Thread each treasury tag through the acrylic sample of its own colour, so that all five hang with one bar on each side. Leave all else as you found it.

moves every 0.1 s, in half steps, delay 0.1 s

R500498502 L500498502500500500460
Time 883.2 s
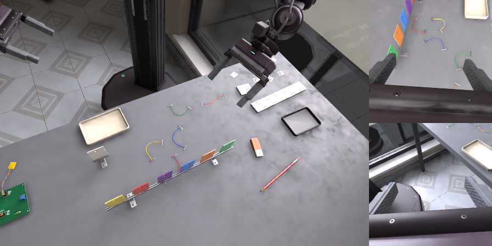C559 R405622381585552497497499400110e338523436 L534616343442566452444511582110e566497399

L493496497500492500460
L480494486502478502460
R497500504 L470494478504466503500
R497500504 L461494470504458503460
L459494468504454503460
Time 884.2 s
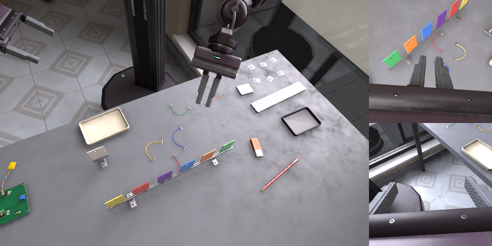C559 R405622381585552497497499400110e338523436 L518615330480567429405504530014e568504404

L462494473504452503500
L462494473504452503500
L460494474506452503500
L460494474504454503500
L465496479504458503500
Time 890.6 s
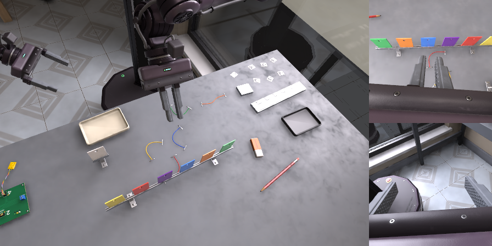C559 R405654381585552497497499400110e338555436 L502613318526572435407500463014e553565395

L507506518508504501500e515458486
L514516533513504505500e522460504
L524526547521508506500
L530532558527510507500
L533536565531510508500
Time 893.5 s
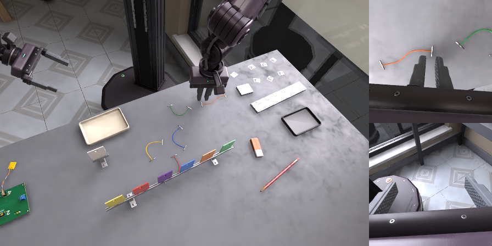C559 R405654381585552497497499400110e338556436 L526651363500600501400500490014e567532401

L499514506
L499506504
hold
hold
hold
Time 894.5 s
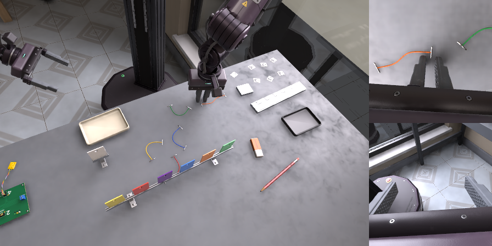C559 R405654381585552497497499400110e338556436 L525654364500600501400500491010e567535401

L500498502500500500497
hold
hold
hold
L497498504498500500497
hold
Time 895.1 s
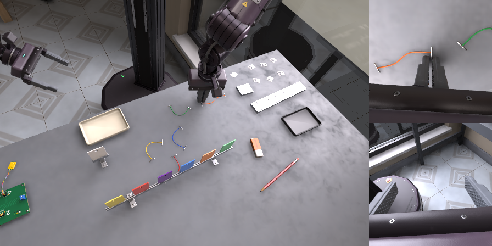C559 R405654381585552497497499400110e338556436 L525654364500600501400500491002e567535401

hold
hold
hold
L502498502500500500513
hold
hold
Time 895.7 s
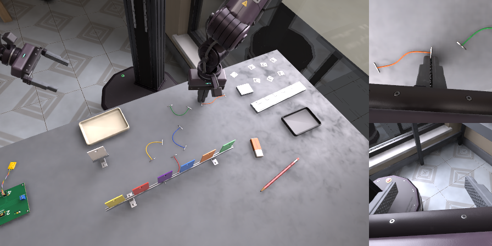C559 R405654381585552497497499400110e338556436 L525654364500600501400500491001e567534401

hold
hold
hold
L500494502
L498486498
L498484498
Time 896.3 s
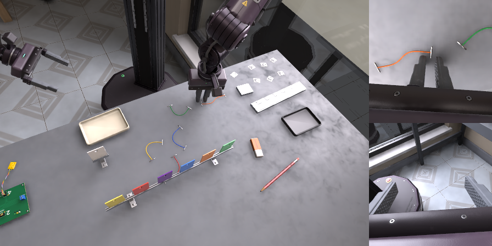C559 R405654381585552497497499400110e338556436 L525654364500600501400500491014e567534401

L500490500
hold
hold
L499504504
L499510506
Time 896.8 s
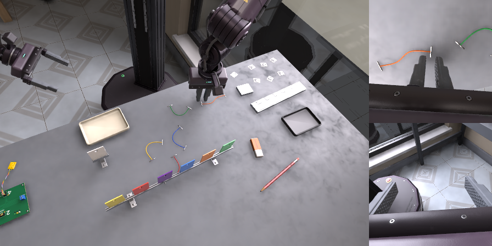C559 R405654381585552497497499400110e338556436 L525652363500600501400500491014e567533401

L499510506
L499506506
L499504506
L499500504
hold
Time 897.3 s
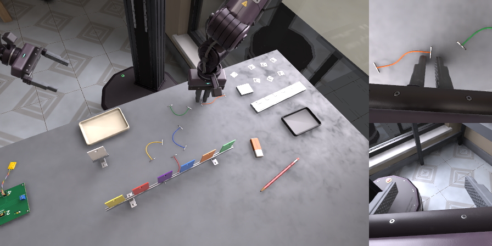C559 R405654381585552497497499400110e338556436 L525654364500600501400500491014e567534401

hold
hold
hold
L501500504
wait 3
L501498506
hold
hold
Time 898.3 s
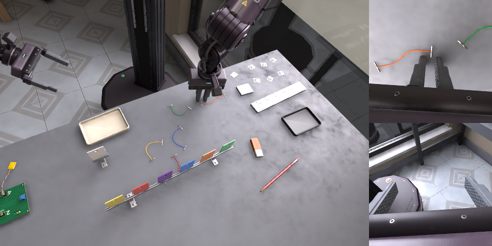C559 R405654381585552497497499400110e338556436 L525654365500600501400500491014e567534401

hold
L498500502500498500496
hold
L498500502500500500496
L498500502500500500497
hold
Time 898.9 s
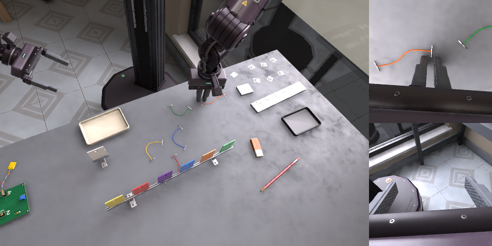C559 R405654381585552497497499400110e338556436 L525654365500600501400500490010e567534401

hold
hold
hold
L500500502500500500497
hold
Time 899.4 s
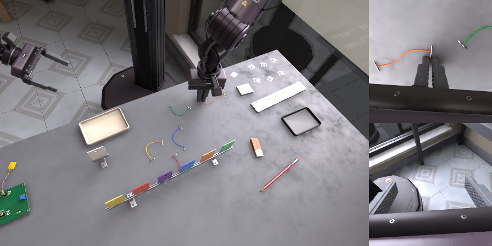C559 R405654381585552497497499400110e338556436 L525654365500600501400500490001e567534401

hold
hold
L500480500500500502500
L500456498499498504505
L498428489496494509500
L493412480493488515500
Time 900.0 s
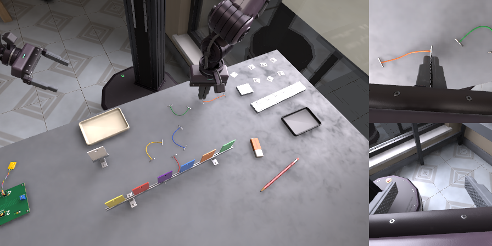C559 R405654381585552497497499400110e338556436 L525648364497600501401497489001e567529401

L492408466492484521500
L491414450491484527500
L491438427491482529500
L491466409490480531500
L490488399490480531500
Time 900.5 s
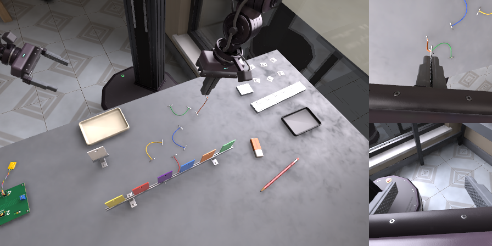C559 R405654381585552497497499400110e338556436 L523627346473596489408471473001e566509404

L489498394488480530500
L489500394489480528500
L492502403489482526500
L494512424492486521500
L498522447493490513500
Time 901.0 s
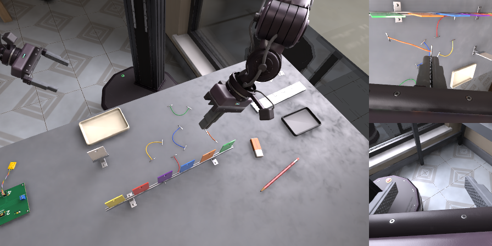C559 R405654381585552497497499400110e338555436 L521628320453585476423448463001e567525401

L499530471497494506500
L502532488
L500520498
hold
L501498504
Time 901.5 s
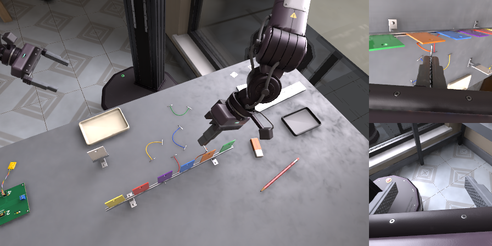C559 R405654381585552497497499400110e338555436 L521635314451583473427444461001e566539399

hold
L499498504
hold
hold
L502496500
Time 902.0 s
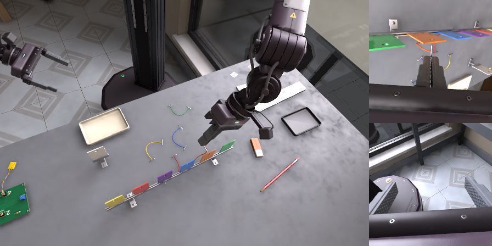C559 R405654381585552497497499400110e338555436 L521635314451583473427444461001e566539399

L505496497
L505498495
L505498493
L506498491
L506496489
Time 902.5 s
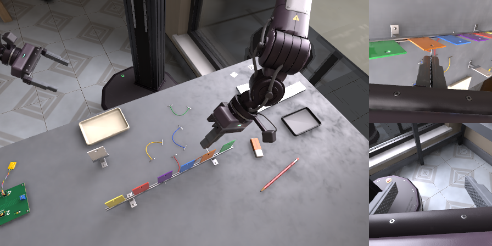C559 R405654381585552497497499400110e338555436 L522635311451583473427444461001e565541398

L508496489
L508498489
L505498493
hold
hold
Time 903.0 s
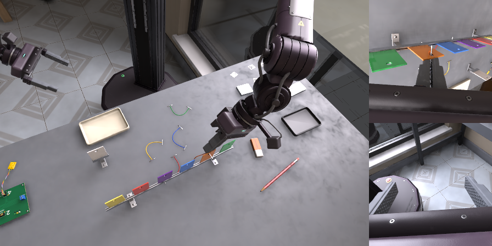C559 R405654381585552497497499400110e338555436 L524635308451583473427444461001e563544396

hold
L500496500498498500513
hold
hold
hold
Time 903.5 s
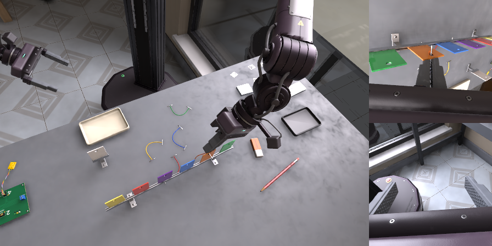C559 R405654381585552497497499400110e338556436 L524635308451583473427444461007e563544396

L504500503500500500500
hold
L503496507
L498488512
L495474515498500500511
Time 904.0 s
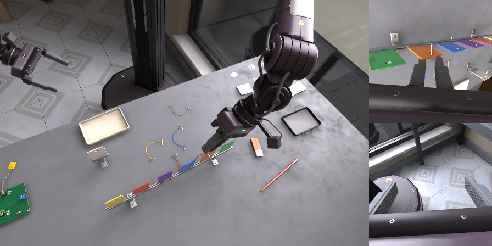C559 R406654381585552497497499400110e338556436 L524634309450582473428443461014e564543397

L499460514
L504458509500500500500
L510466502
L512476490
L516486481
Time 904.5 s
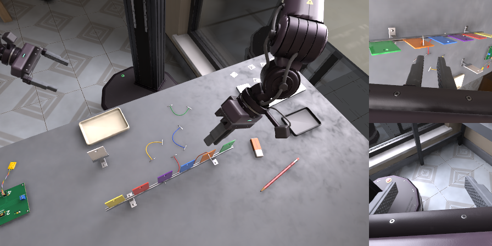C559 R405654381585552497497499400110e338555436 L526625309450582472427443461025e566536398

L515496476
L515504474
L508514479
L498526487
L493534495
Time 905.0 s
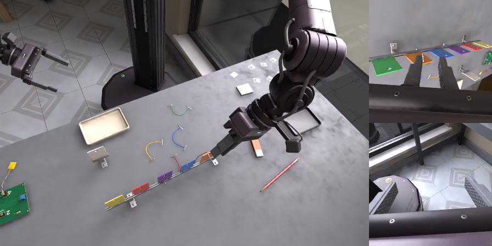C559 R405654381585552497497499400110e338555436 L529627302450582473428443461025e562544394

L489536502
L489532506500500500500
L490528508
L493516507
L495506505
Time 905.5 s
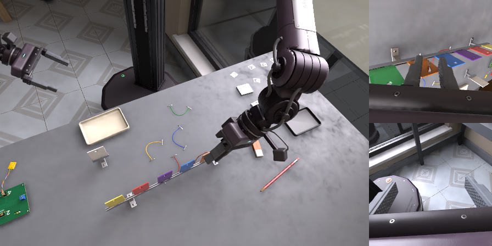C559 R405654381585552497497499400110e338555436 L526636302450582473428443461025e558550392

hold
hold
hold
hold
hold
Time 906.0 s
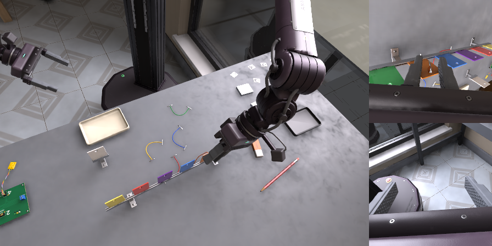C559 R405654381585552497497499400110e338555436 L526637302450582473428443461025e558551392

hold
L499496504
hold
hold
hold
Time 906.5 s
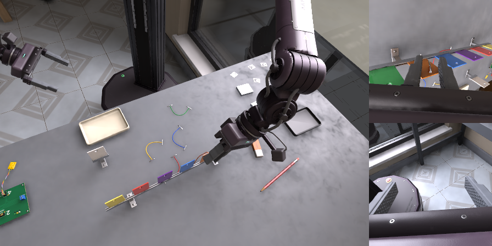C559 R405654381585552497497499400110e338555436 L526637302450582473428443461025e558551392

L497498506500500500475
hold
L499496504
hold
hold
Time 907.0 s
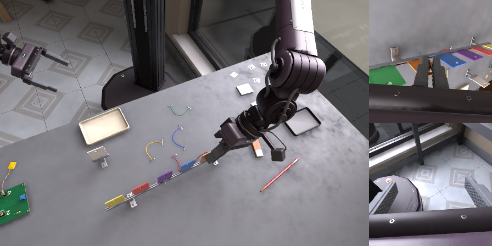C559 R405654381585552497497499400110e338555436 L526637302450582473428443461002e558551392

hold
hold
hold
L509496496493500495500
L522496490485500491500
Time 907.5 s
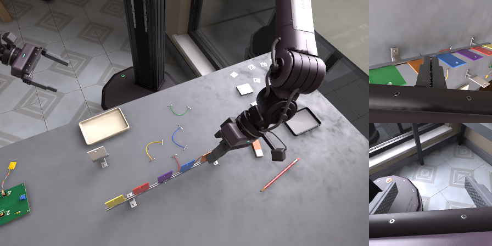C559 R405654381585552497497499400110e338555436 L526637302450582473427443461001e558551392

L533498496487500493500
L540500503491500496500
L540500505494500497500
L535500507496500497500
L519498506
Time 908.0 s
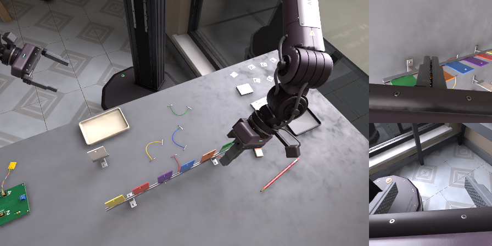C559 R405654381585552497497499400110e338555436 L536637301454582465424444467001e561548395

L505498505498500500500
hold
L497496504
hold
hold
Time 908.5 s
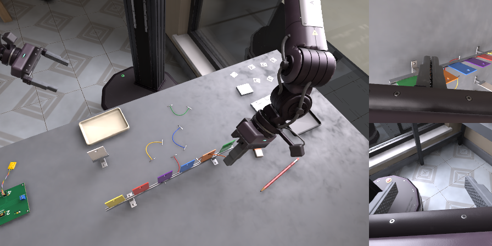C559 R405654381585552497497499400110e338555436 L538637301455582464424444467001e562547395

L499498504500500500519
hold
hold
hold
hold
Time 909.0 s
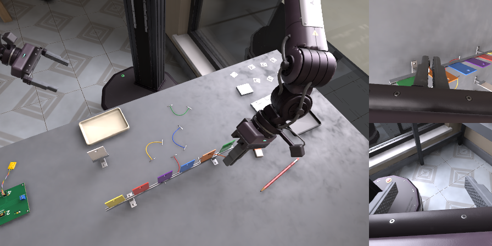C559 R405654381585552497497499400110e338555436 L538637301455582465424444467014e562548395

hold
hold
hold
L499476504
L499454506
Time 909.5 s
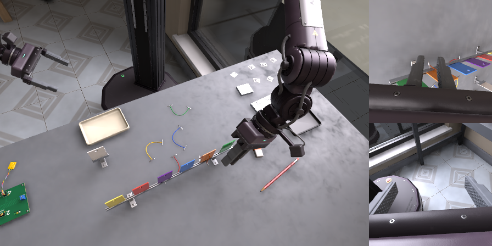C559 R405654381585552497497499400110e338555436 L538637301455582465424444467020e562548395

L497434514503496496500
L492428523507490495500
L482448539514484490500
L475478558519478487495
L468502571521474488500
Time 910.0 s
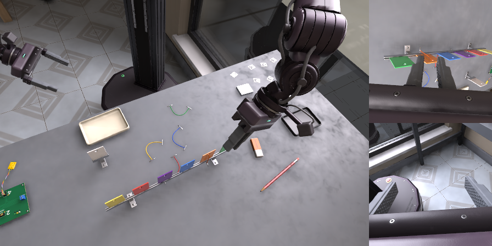C559 R405654381585552497497499400110e338555436 L535622307463587467425451456020e567533399

L462518582523474486500
L459528588523474486500
L458532592523474486500
L458536596523474486500
L456536594523476486500
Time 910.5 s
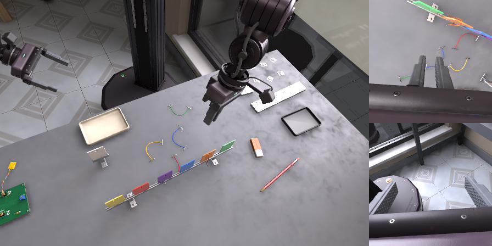C559 R405654381585552497497499400110e338556436 L525629330482596480435473429015e567523401

L454534593523476486500
L457534590523476486500
L463534577518478489500
L471534560514484490500
L482540541509490494500
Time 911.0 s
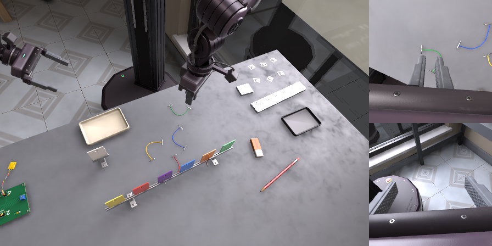C559 R405654381585552497497499400110e338556436 L514639353497600497450495413015e566536399

L490546522505494497500
L496544511
L499538506502500500500
L499522504
L500506502
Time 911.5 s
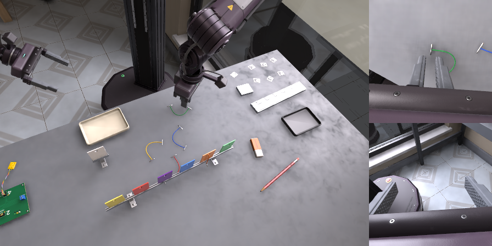C559 R405654381585552497497499400110e338555436 L512651357499600501454500411015e564547399

hold
hold
L499504504500508500500
L499512506500516500500
L499512506498514500500
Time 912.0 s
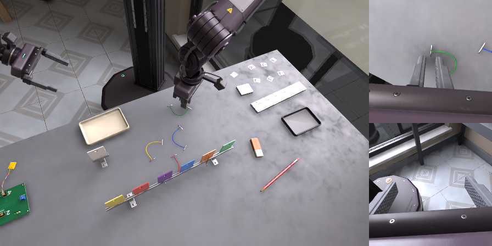C559 R405654381585552497497499400110e338555436 L512652357499600501450500414015e563548399

L499510504
L497504504500502500500
hold
L500498502
hold
hold
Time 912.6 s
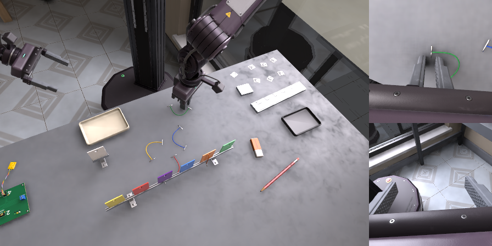C559 R405654381585552497497499400110e338556436 L511654357499600501446500416015e563549399

hold
L500498502500500500495
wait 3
L497498504498500500497
hold
L500498502500500500497
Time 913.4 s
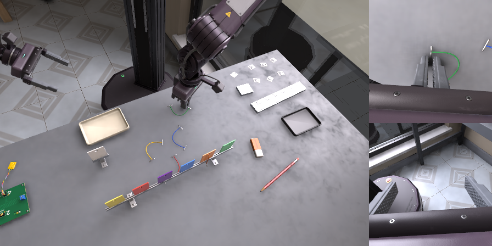C559 R405654381585552497497499400110e338556436 L511654358499600500446500416007e563549399

hold
hold
hold
L499498504500500500497
hold
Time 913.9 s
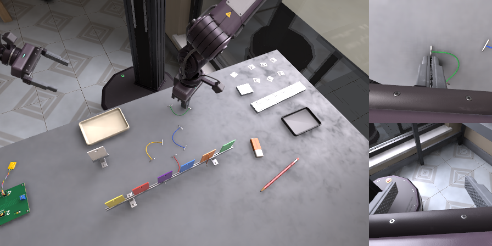C559 R405654381585552497497499400110e338556436 L511654357499600501446500416001e563549399

hold
L500498502500500500505
hold
hold
hold
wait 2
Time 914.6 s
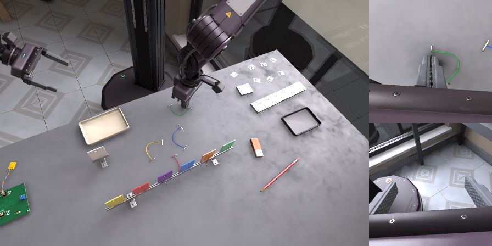C559 R405654381585552497497499400110e338556436 L511654357499600501446500416001e563549399

L500482502498500500500
L502460500498502502500
L505438493495506505500
L506424489490510508500
L510416481485516514500
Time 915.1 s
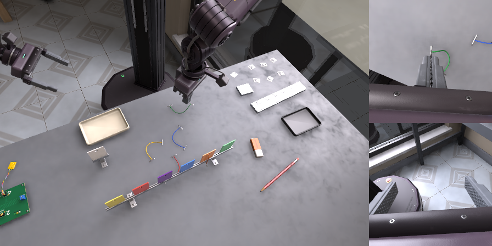C559 R405654381585552497497499400110e338556436 L512644356496600498443496418001e565542399

L515418474485518515500
L525434464485520517500
L531454453482520519500e498426522
L539474444482520519500
L542488441480522519500
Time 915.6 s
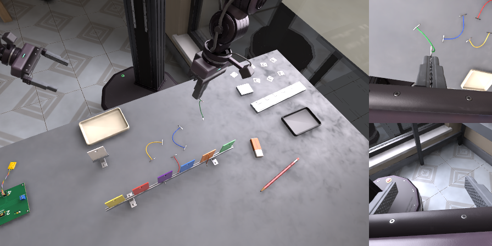C559 R405654381585552497497499400110e338556436 L518627346479597485432474432001e567513404

L546496439480522519500
L546500437480522519500
L544502439480520519500
L541506445483518517500
L532514457488514512500
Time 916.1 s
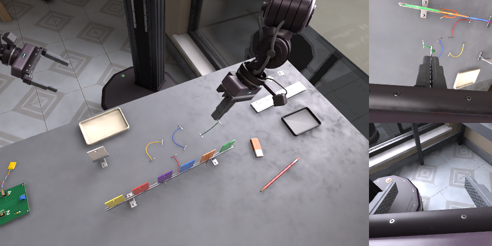C559 R405654381585552497497499400110e338556436 L531627328458587475426451453001e567514404

L522524470490510508500
L511530484
L503530494
L500518500
hold
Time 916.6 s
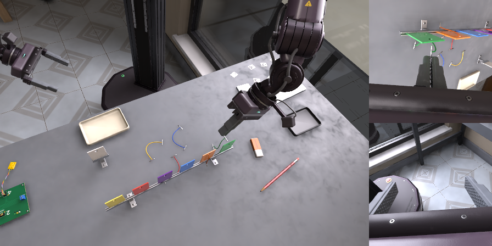C559 R405654381585552497497499400110e338555436 L535635321451583473427445461001e568527401

hold
hold
L502496500
L505496495
L505498493
